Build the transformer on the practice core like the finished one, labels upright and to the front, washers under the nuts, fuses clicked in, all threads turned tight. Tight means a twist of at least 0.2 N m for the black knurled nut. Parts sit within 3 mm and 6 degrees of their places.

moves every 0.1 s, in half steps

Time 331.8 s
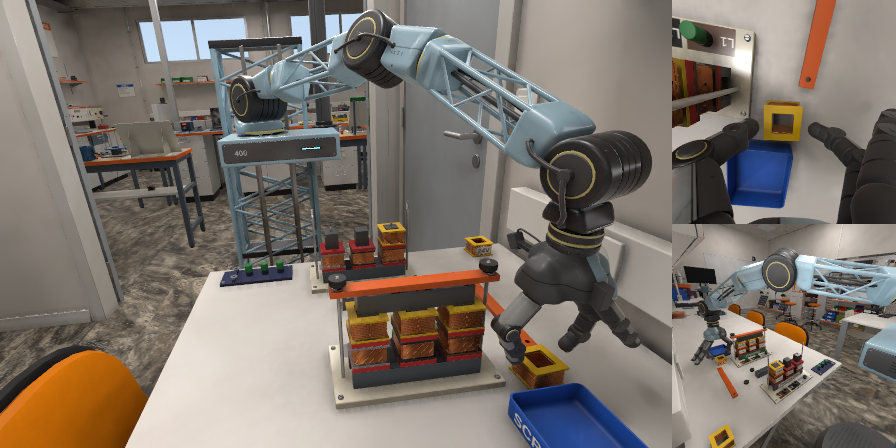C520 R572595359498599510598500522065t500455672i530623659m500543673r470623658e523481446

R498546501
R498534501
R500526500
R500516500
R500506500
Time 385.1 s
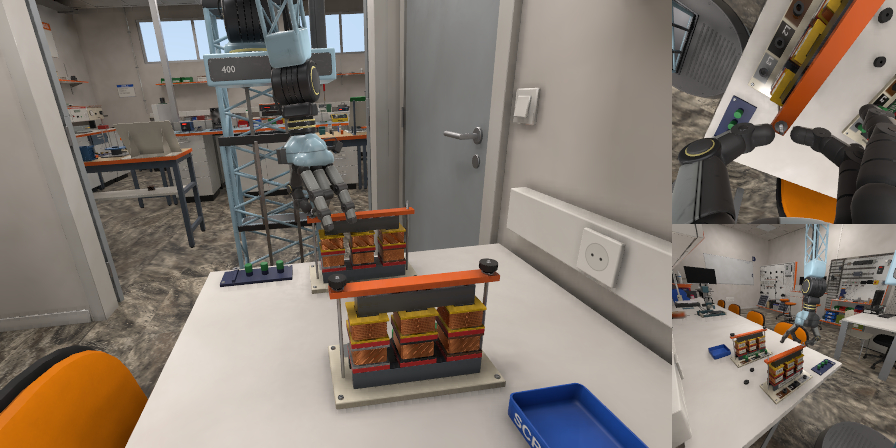C520 R482561440505600494560493420020t500476658i530608669m500519660r470609669e464379432

R462448512500480500500t500501500i500514491r500514490
R430448522501464502500i500512492r500511491
R398464532501446502500i500509493r500508493
R381488536502434503500i500507495
R377516536502426503500
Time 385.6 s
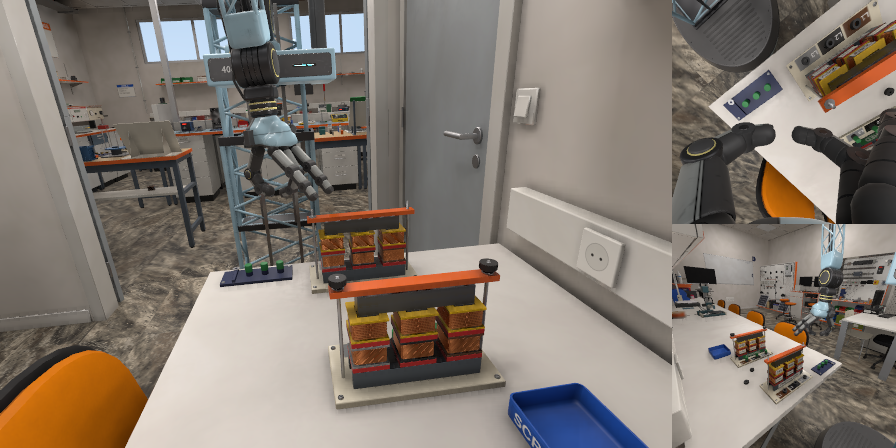C520 R459553447505600497589494454019t500477658i530623658m500520660r470623658e449369437

R381540536501420504500i500502498
R391564536502418506500i500501499r500501499e453574450
R406580529500420507500e477596443
R424592523499426506500e505612441
R439596520499432506500e520618445
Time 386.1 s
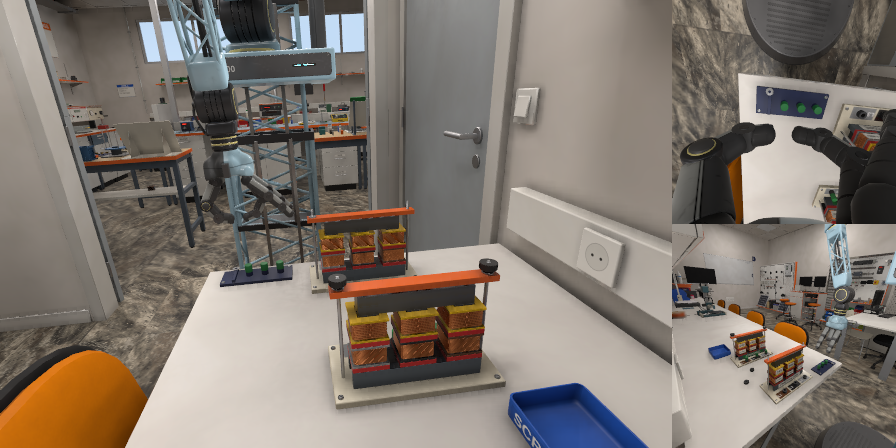C520 R434572456503600500597497525019t500477658i530625657m500520660r470624657e437389424

R456600513499440506500e510622452
R468602510498448504500e512622458
R480586506498460504500e527604469
R492562503499474503500e534576482
R498534501498486501500e525542490
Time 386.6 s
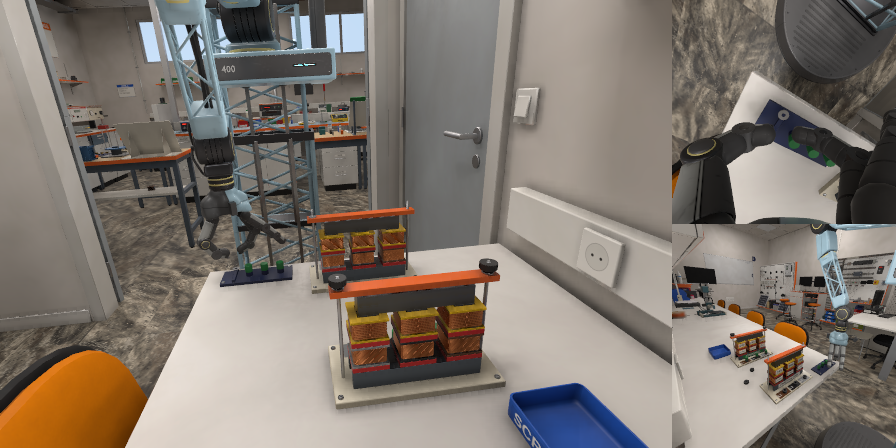C520 R428594457501600500580499559019t500477658i530625657m500520660r470624657e441417415

Re512516496
R500502500
hold
hold
hold
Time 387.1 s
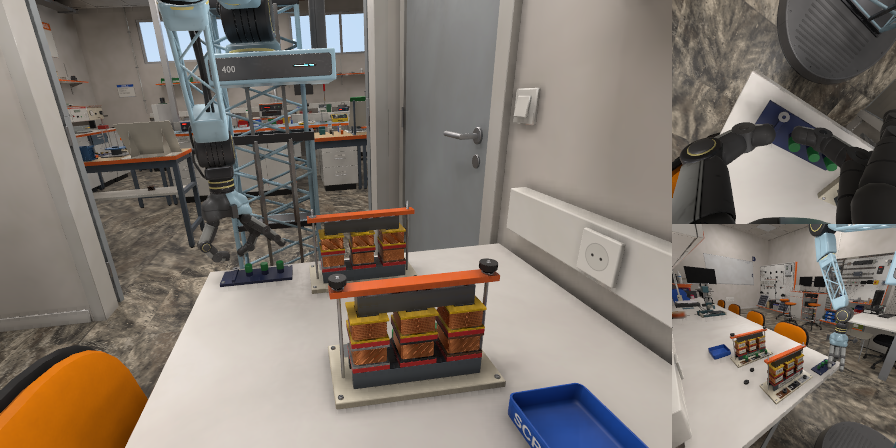C520 R427595457501600500580500560019t500477658i530625657m500520660r470625657e442419414

R501516502501502502500
R501532504
R502536503
R500528500
R498520501
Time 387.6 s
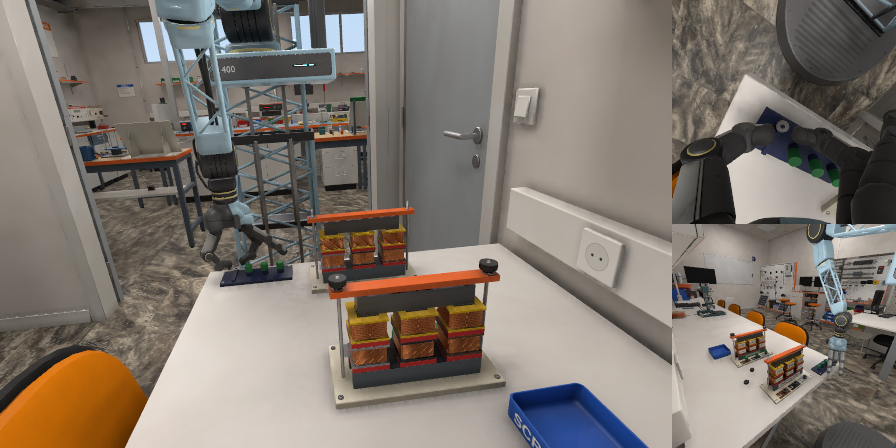C520 R428602458500600500580500560019t500477658i530625657m500520660r470625657e444427413

R500514500
R500508500
R500504500
hold
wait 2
Rt500503500m500496500
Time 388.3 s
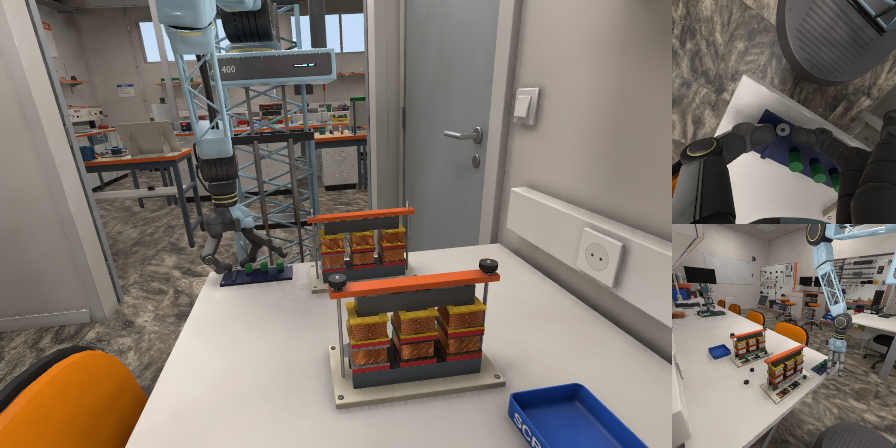C520 R428604458500600500580500560019t500477658i530625657m500520660r470625657e444429413

Rt500505500m500495500
Rm500495500
Rt500504500m500495500
Rt500504500m500495500
Rt500499500m500499500
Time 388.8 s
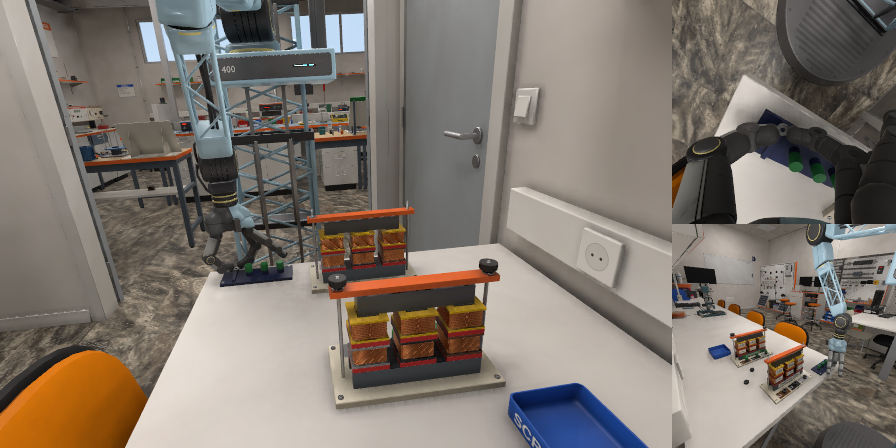C520 R427603458500600500580500560008t500482658i530625657m500513661r470625657e444429413

Rt500500499i500498502m500498498r500498502
Rt500501498i500493506m500496497r500493506
R500498500t500503499m500495498
R500492500t500503499i500492506m500495498r500492506
R500482500i500492506r500492506e492482503
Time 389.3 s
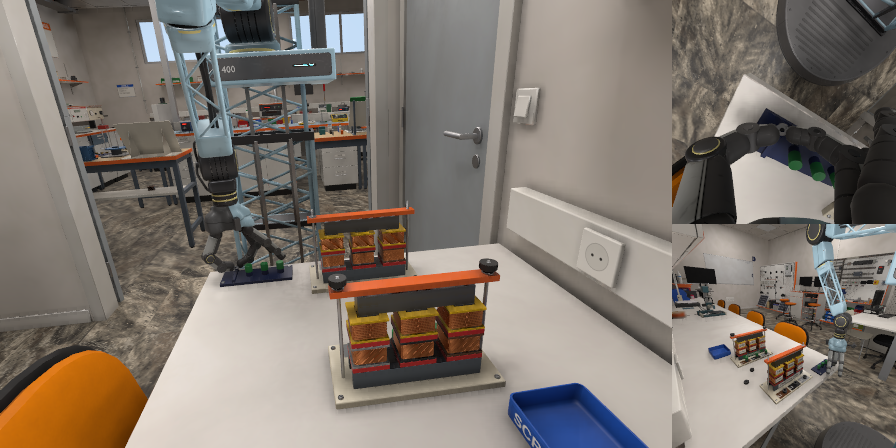C520 R428602458500600500580500560007t500482658i530617663m500512660r470617663e444428413

R500476500i500492506m500497499r500492506
R500468500t500502499i500492505m500498499r500492505
R500458500i500495503
R500462500i500498501r500498501
R500480500i500501499r500501499
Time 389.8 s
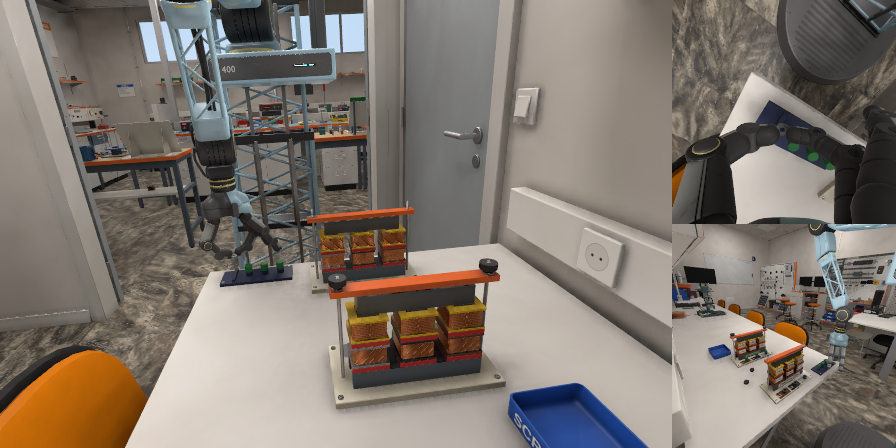C520 R428594458500600500580500559007t500482658i530608669m500512660r470608669e444419414

hold
R500500500
hold
R506494501
R516486506500502500500
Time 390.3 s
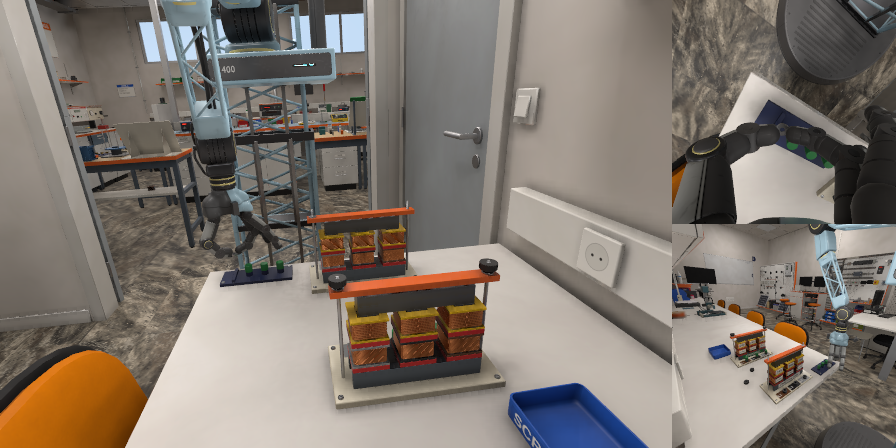C520 R428593458500600500580500559007t500482658i530609668m500512660r470609668e444418415

R541476513500504500500
R570466524500508500500
R597456528500512500500e587460520
R616452524500514500500e600446528
R623450520500516500500e608440540
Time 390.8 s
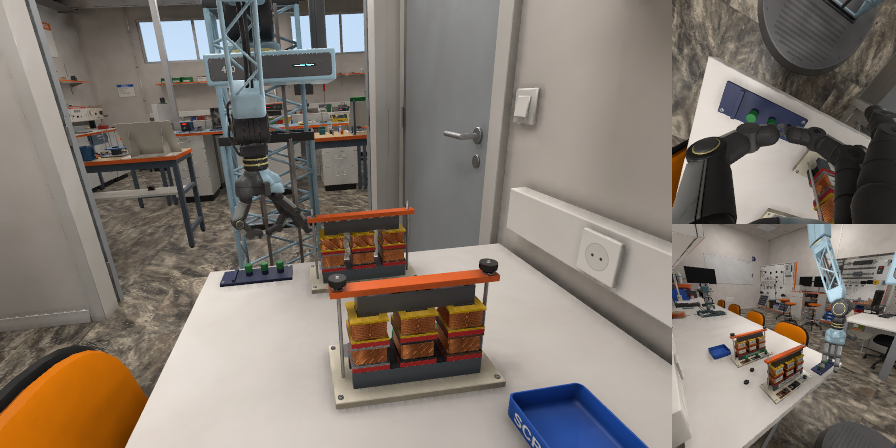C520 R451582464500600500586500551007t500482658i530609668m500512660r470609668e462408419

R627450515502516499500m500497498e605434549
R628450509502518499500i500498502m500496498r500498502e599428558
R628452499500518500500t500503499i500496503r500496503e593426565
R628454492500520500500i500494504r500494504e586426572
R629454486502520499500i500494503r500494503
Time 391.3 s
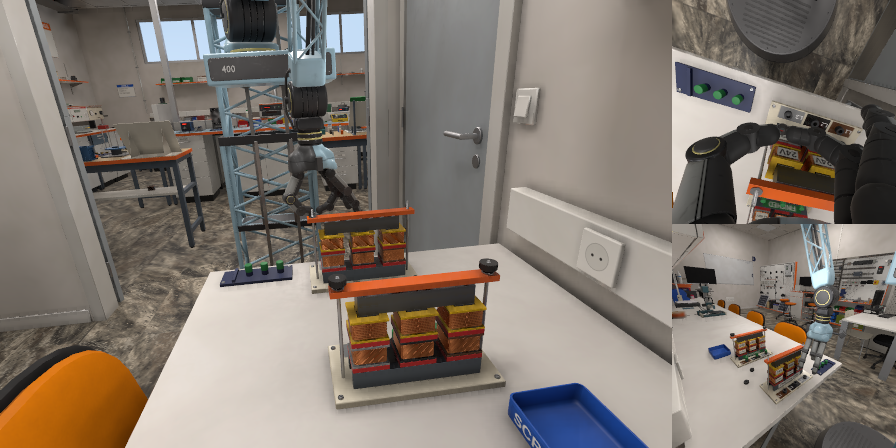C520 R486570464499600500594501535007t500483658i530605671m500512660r470605671e489390436

R627454483502518499500t500503498i500495502r500495503
R627454476500518500500
R623458471499518498500i500498501r500498501
R615460467499516498500
R608464462502514499500
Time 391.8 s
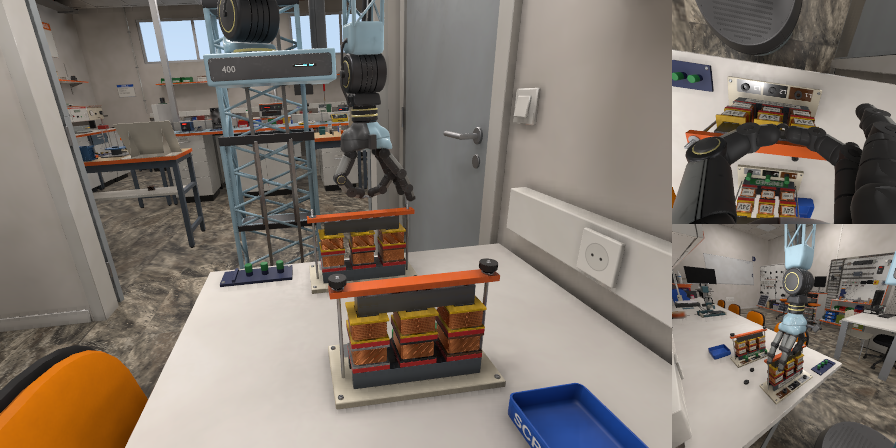C520 R518558457500600500598500520007t500483658i530601673m500512660r470600674e510374460

R607466455502512499500
R601472452499510498500t500502499e561492577
R576482459497508499500i500502499r500502499e550502558
R548494474i500503499r500503499e530508530
R520500486i500502499r500502499e513506508
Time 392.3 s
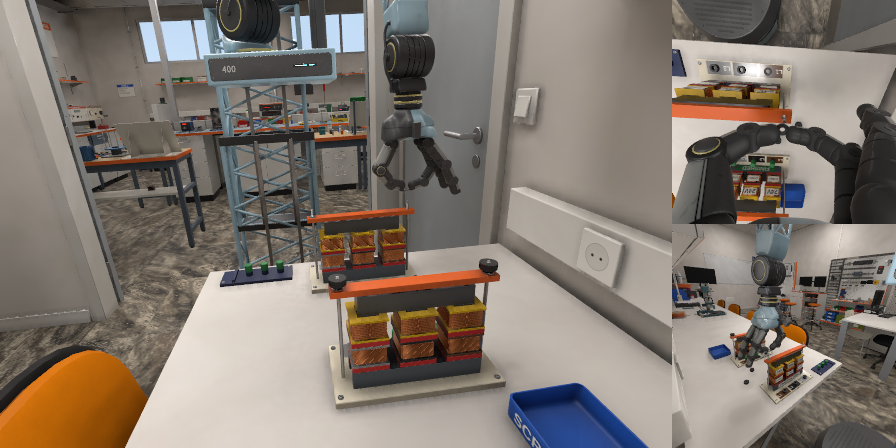C520 R538553447500600500599500513007t500483658i530603672m500512660r470603673e523372477

Rt500501499i500503499m500497499r500503498e503502501
Ri500504498r500504498
Ri500505497r500506497
R499500498i500504497m500498499r500505497
hold
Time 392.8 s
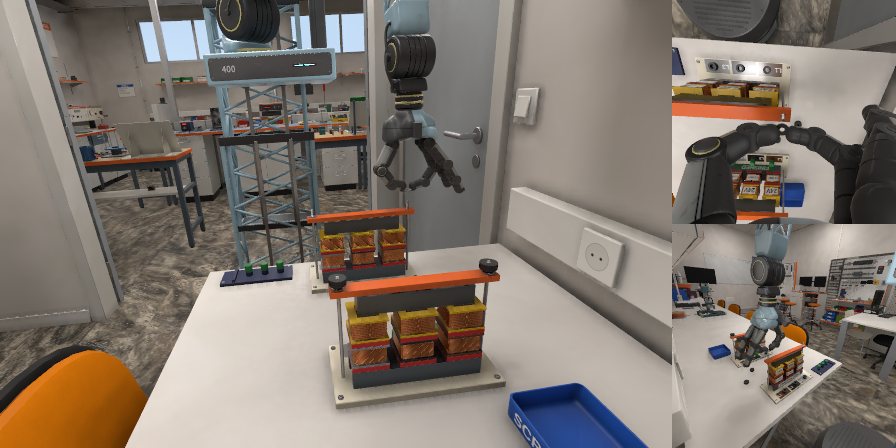C520 R538553447500600499599500513007t500482658i530608669m500512660r470608669e523373477

R499500498500502500500
hold
Ri500502499r500501499
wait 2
R500512500503500501500
R501524502
